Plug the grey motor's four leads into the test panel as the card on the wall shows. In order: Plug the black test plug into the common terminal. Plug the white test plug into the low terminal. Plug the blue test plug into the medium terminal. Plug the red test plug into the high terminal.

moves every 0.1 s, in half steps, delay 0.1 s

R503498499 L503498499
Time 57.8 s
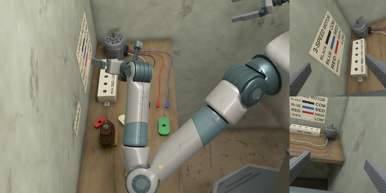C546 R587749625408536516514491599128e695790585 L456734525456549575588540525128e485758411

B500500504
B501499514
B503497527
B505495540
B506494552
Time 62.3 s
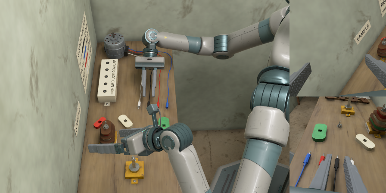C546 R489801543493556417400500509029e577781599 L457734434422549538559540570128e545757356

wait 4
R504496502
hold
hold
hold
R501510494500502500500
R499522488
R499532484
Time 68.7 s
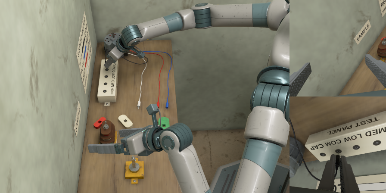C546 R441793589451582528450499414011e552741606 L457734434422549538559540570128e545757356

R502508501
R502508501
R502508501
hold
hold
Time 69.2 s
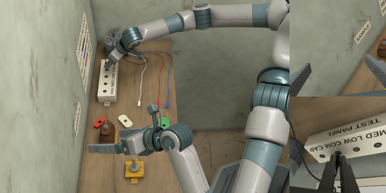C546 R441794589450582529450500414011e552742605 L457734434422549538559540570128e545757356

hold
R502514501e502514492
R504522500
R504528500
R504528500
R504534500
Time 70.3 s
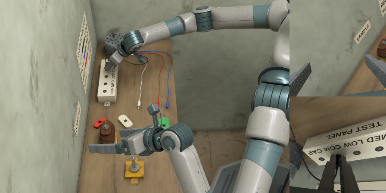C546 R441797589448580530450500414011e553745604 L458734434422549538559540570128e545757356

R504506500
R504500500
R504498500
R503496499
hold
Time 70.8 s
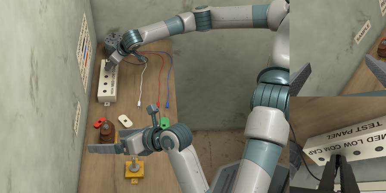C546 R441797589450582529450500414011e553744604 L457734434422549538559540570128e545757356

hold
hold
R503496499498500499519
hold
hold
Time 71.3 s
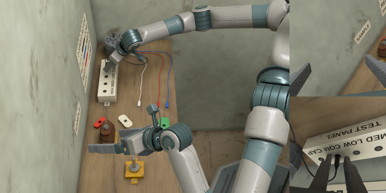C546 R441797589451582529450500414030e553744604 L457734434422549538559540570128e545757356

hold
R510494498496502500500
R524482490490506497500
R535474480482510491500
R543470471475514487500
R545474463470518484500
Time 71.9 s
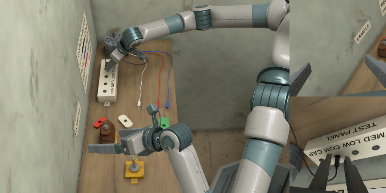C546 R444795588453584526447497415030e553743606 L457734434422549538559540570128e545757356

R546478456466520482500e492498489
R544482455463520480500e491502486
R544486455462522478500
R543490457462522478500
R542494454461522479500
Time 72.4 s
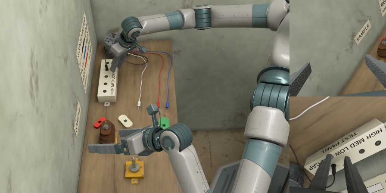C546 R452791579466593510435485425030e552743605 L457734434422549538559540570128e545757356

R540496455463522480500
R540496455463522480500
R537496456463522480500
R537496456461522479500
R536498458461522479500
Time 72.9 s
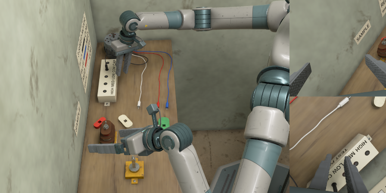C546 R460790570480597489422477442030e552744603 L457734434422549538559540570128e545757356

R536500458461522479500
R536502458461522479500
R534500457463522480500e507534486
R533502459463522480500
R533502459463522480500
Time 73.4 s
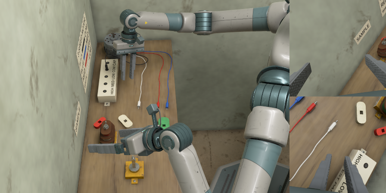C546 R466790562489594467412475459030e554750602 L457734434422549538559540570128e545757356

R532506460461522479500
R531506462461522479500
R531508462461522479500
R530508464463522480500
R530512464463522480500
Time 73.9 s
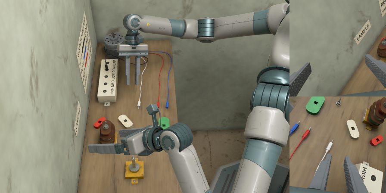C546 R472792553495582443403481482030e558758601 L457734434422549538559540570128e545757356

R529514466463522480500
R528518469463520480500
R523522474466518482500
R519526481470516484500
R512530486475514487500
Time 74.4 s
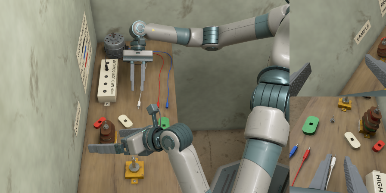C546 R477795546495565424400492500030e564769599 L457734434422549538559540570128e545757356

R508528493481512490500
R505524496486508493500
R504518500
hold
hold
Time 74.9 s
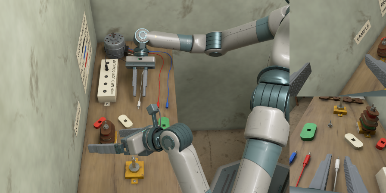C546 R479801544493555417400500509030e568774597 L457734434422549538559540570128e545757356

R502500501
hold
hold
R500510496499502502500
R498522490499504502500
R498532487
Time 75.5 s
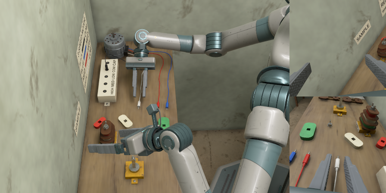C546 R479802544493554416400500509030e568775596 L457734434422549538559540570128e545757356

R498532487e500512479
R498528490
R499520493
R502512496
hold
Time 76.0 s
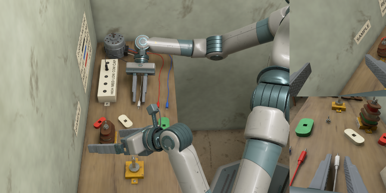C546 R478808541491554416401500510030e569777593 L457734434422549538559540570128e545757356

hold
R503498499502502501470
hold
hold
hold
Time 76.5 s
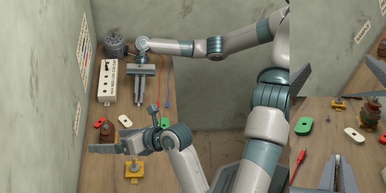C546 R478809541491554417401500511011e569778593 L457734434422549538559540570128e545757356

hold
hold
R501474503504496502500
R498450504509494505500
R494430506518488509500
R490424510525484513500
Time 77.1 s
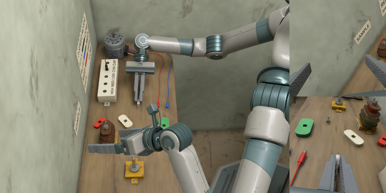C546 R477805541491557418400498509010e568777594 L457734434422549538559540570128e545757356

R486426513529480518500
R483434518534478518500
R480444521537478520500
R476452524537478520500
R473460526539478521500e458438498
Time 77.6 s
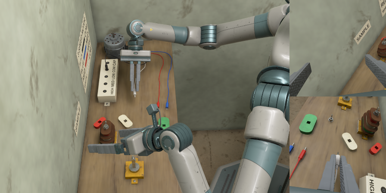C546 R474792544494573432401486493010e561765598 L457734434422549538559540570128e545757356

R471466530538476522500
R469474533539476521500
R465478536539476521500
R464482538539478521500
R463484539539478521500
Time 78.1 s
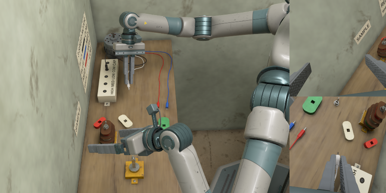C546 R467786551493588453407477472010e553752598 L457734434422549538559540570128e545757356

R463484539538478522500
R463486539536476521500
R462490541537476520500
R461492540539476521500
R460492542539478521500
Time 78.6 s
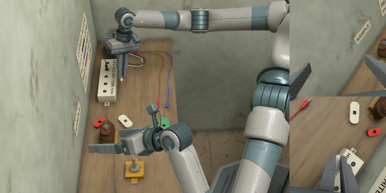C546 R459784559485596476417475451010e548743598 L457734434422549538559540570128e545757356

R460494542538478522500
R461496543538478522500
R462498541538476522500e492490494
R462498541539476521500
R463500539539476521500
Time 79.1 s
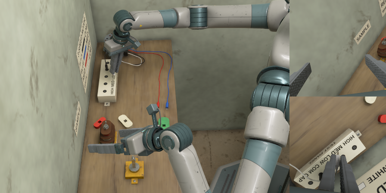C546 R450783567473596499430480432010e546737598 L457734434422549538559540570128e545757356

R465502540539478521500
R466504539536478521500
R470508536533478520500
R474512532532480517500
R483522523527484514500
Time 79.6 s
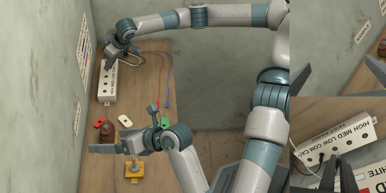C546 R443785575459590518444491418010e547737599 L457734434422549538559540570128e545757356

R491532513521488511500
R497536505513492509500
R501530503
R502518501
hold
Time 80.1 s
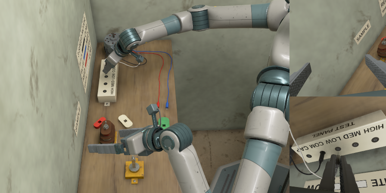C546 R441791577452584525450498413010e549740600 L457734434422549538559540570128e545757356

hold
R503500499
hold
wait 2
R504498502503500499500
R505500503505500498500
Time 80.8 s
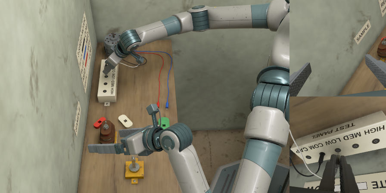C546 R441792577452584525450498413010e549741600 L457734434422549538559540570128e545757356

R505504503
R504506500
R504508500
R503508499
R504508502
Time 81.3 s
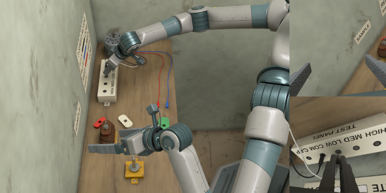C546 R441793577453584527450500413010e548741599 L457734434422549538559540570128e545757356

R502510501
R504514502
R504520500
R504526500
R504528500
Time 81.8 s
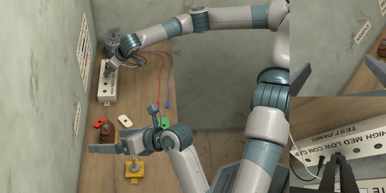C546 R441795577452583528450500413010e549742599 L457734434422549538559540570128e545757356

R504530500
R504534500
hold
hold
hold
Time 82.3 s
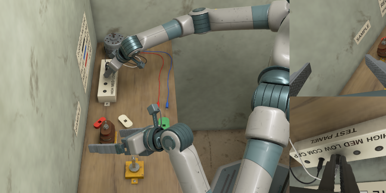C546 R441797577451582528450500413010e549743599 L458734434422549538559540570128e545757356

R504516500e500510491
R504504500
R504498500
R504496500
R504494500
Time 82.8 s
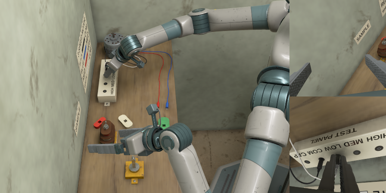C546 R441797577451583528450500413010e549744598 L457735434422549538559540570128e545757356

hold
hold
R504494500500500500520
hold
hold
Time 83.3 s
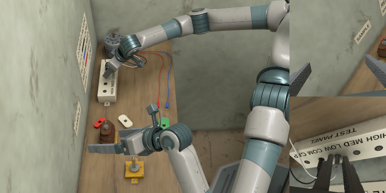C546 R441797577452584527450500413022e549743598 L457734434422549538559540570128e545757356

hold
R509492496496502498500
R523480487489506494500
R541472479481512490500
R555470473473518486500
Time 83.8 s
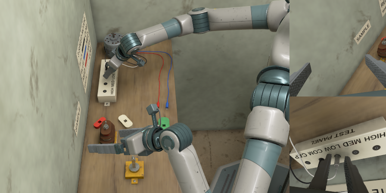C546 R443795576454585526449498414030e549743599 L457734434422549538559540570128e545757356

R565474467468520483500
R570478462465522481500
R573484460463524480500e510516507
R575488461461526479500e512522507
R575492461461526479500e515528506
